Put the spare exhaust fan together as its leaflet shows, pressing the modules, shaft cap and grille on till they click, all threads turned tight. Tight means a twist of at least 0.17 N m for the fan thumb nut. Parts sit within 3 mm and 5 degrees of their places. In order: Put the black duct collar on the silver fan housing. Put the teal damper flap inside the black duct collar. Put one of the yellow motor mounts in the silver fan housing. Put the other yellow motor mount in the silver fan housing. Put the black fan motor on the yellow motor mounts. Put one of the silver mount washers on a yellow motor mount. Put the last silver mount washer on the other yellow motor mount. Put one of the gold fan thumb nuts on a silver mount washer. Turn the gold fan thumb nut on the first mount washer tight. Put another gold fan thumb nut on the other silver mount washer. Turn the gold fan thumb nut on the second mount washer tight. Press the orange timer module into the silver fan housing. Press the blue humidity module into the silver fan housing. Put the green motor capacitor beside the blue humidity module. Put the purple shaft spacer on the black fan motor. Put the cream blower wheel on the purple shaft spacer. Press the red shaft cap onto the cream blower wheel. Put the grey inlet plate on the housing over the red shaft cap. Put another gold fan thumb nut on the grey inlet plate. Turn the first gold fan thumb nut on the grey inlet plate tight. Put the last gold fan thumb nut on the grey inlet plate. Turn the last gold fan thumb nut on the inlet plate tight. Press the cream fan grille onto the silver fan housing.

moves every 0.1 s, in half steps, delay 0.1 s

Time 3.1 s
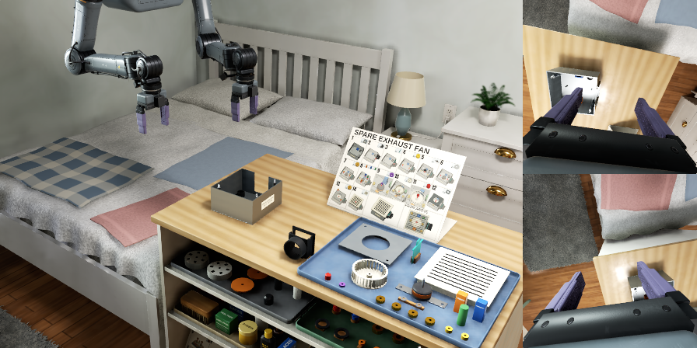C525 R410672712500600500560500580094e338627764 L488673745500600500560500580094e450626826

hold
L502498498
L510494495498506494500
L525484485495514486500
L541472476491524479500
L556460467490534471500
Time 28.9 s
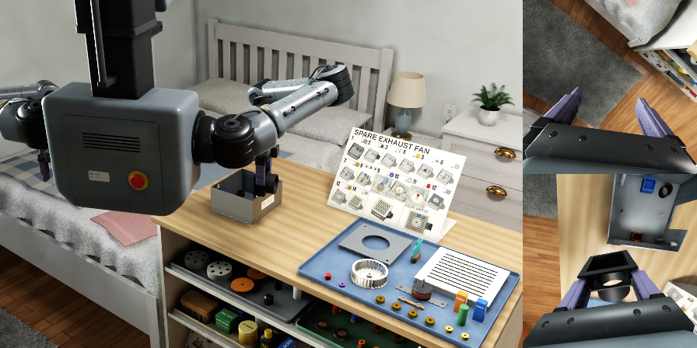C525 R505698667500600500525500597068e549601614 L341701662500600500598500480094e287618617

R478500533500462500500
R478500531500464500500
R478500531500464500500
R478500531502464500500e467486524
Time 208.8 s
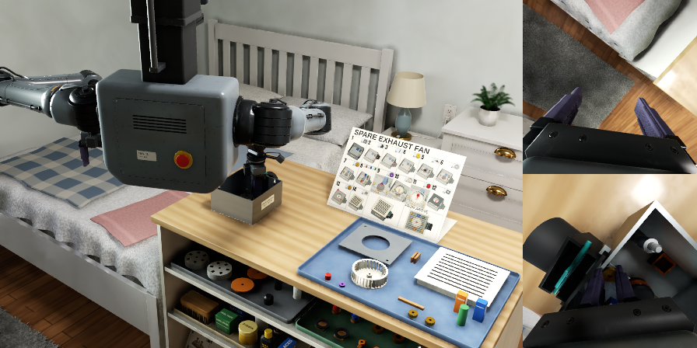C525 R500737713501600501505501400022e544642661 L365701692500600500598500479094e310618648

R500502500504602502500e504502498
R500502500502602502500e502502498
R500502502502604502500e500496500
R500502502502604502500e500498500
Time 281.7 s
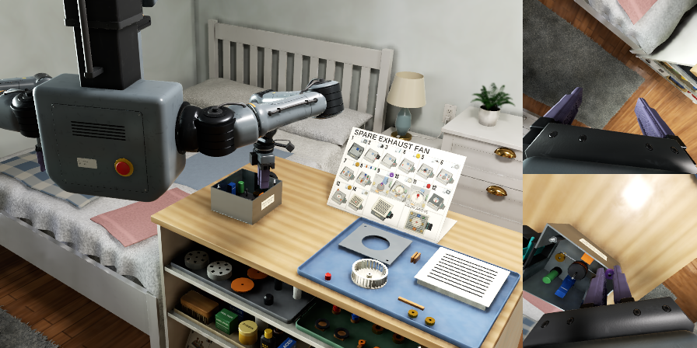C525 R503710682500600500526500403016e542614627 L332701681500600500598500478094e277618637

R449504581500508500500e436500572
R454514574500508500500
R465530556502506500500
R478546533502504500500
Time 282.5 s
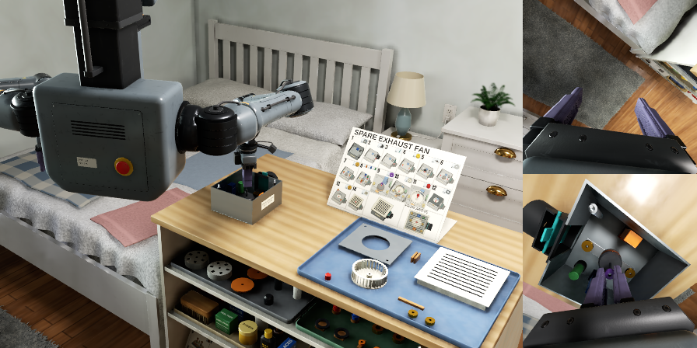C525 R492722700500600500519501402016e527621643 L332701681500600500598500478094e277618637

hold
hold
R498500500
R498502500
R500504500
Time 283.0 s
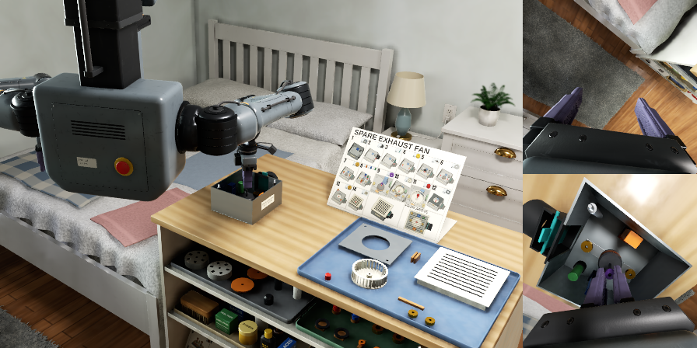C525 R492722700500600501519501402016e527621643 L332701681500600500598500478094e277618637

R500506500498500498500
R500508500
R498508500
R500508500
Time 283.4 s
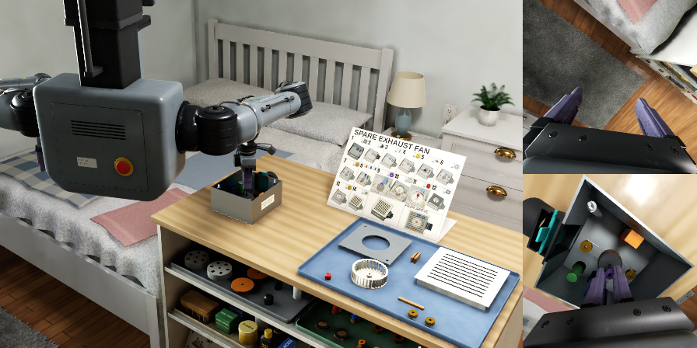C525 R491723700501600500519500402016e526622644 L332701681500600500598500478094e277618637

R500506500
R500504500
R500504500
hold
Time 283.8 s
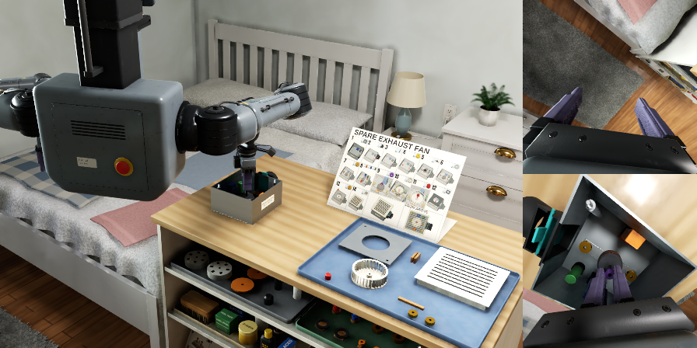C525 R491724700501600500519500402016e525623644 L332701681500600500598500478094e277618637

hold
hold
R500504500
R500508500
R500518500
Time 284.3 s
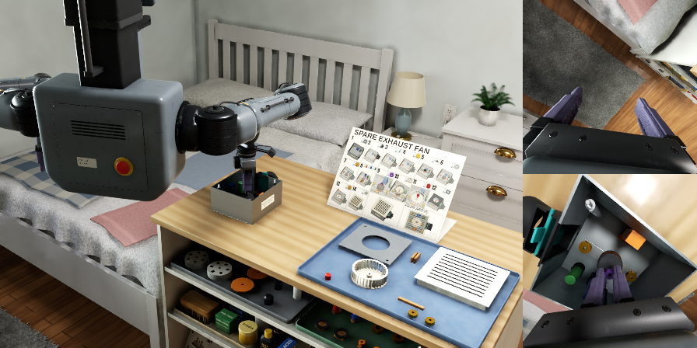C525 R491725700501600500519500402016e525623644 L332701681500600500598500478094e277618637

R500524500
R500524500
R500520500
R500514500
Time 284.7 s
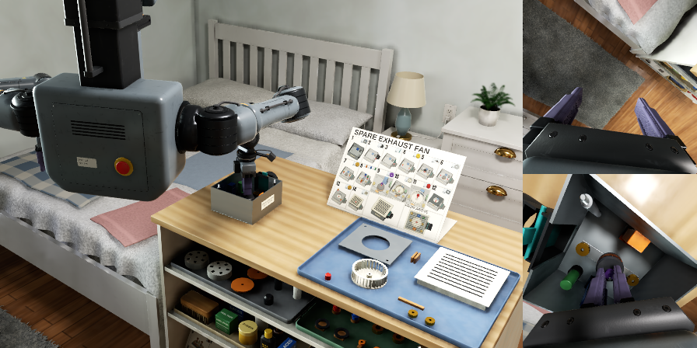C525 R491730700501600500519500402016e524626644 L332701681500600500598500478094e277618637

R500508500
hold
hold
hold
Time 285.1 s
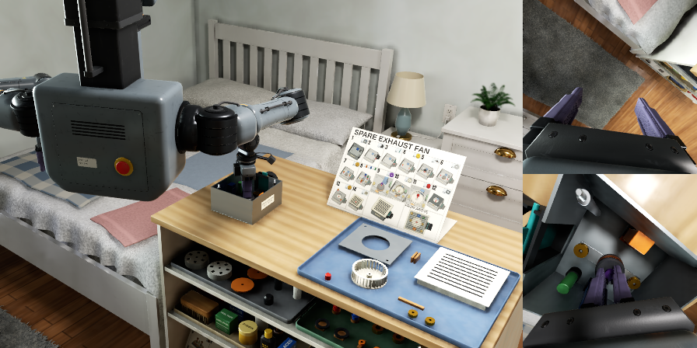C525 R491732700501600500519500402016e524627645 L332701681500600500598500478094e277618637

R500500500500500500510
hold
hold
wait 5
R500486500
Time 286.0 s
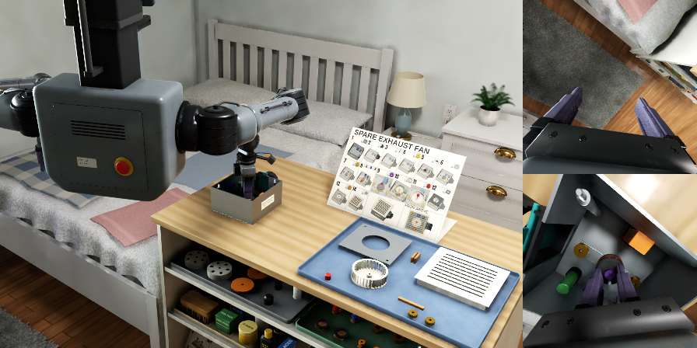C525 R491732700501600500519500402026e524627645 L332701681500600500598500478094e277618637

R500470500
R502444500e510462495
R502426498
R513426489
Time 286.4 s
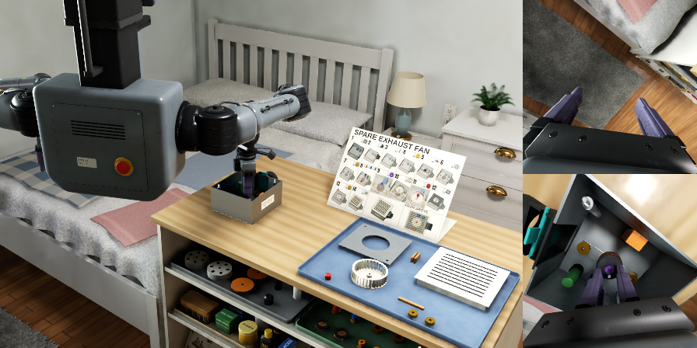C525 R491725700501600500519500402026e525623644 L332701681500600500598500478094e277618637

R524438471500498500504
R541458452
R558478435498496500500
R566492424
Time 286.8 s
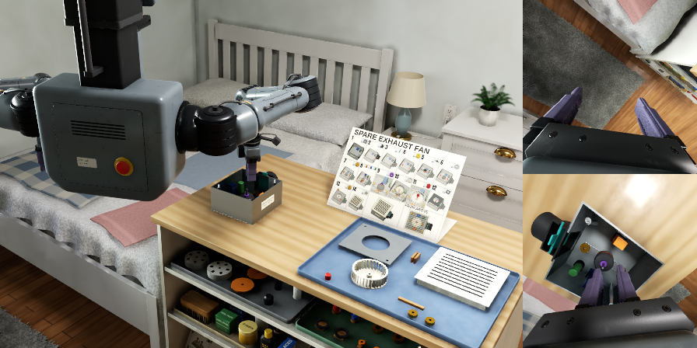C525 R497711694501600501520501402026e534615637 L332701681500600500598500478094e277618637

R571500420500496502500e565490418
R573506418500494500500e559496415
R573510418
R573514418498496500500
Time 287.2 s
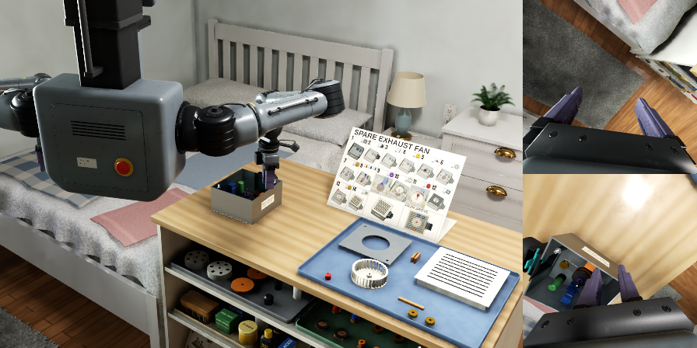C525 R512711676500600500523500403030e548614619 L332701681500600500598500478094e277618637

R573518418498496500500
R573518418500496500500
R571518418500496500500
R571520418500496500500
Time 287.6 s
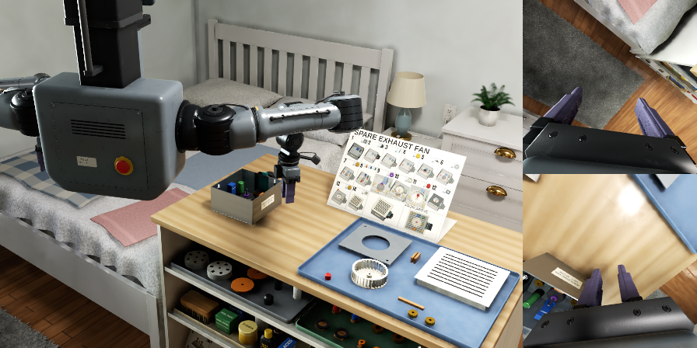C525 R530715656500600500527500404030e558617592 L332701681500600500598500478094e277618637

R573520420500494500500
R573520418
R573520418498496500500
R571520418498496500500
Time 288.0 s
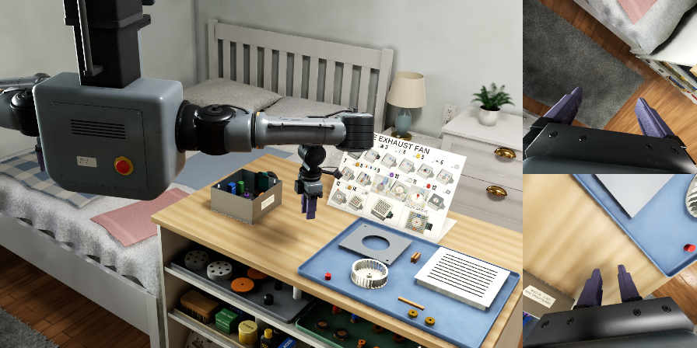C525 R543718640500600500530500405030e560620575 L332701681500600500598500478094e277618637

R573520420500496498500e485518409
R573520418500496498500e483520413
R571520418500496500500e480518423
R571518420500496500500e480512435
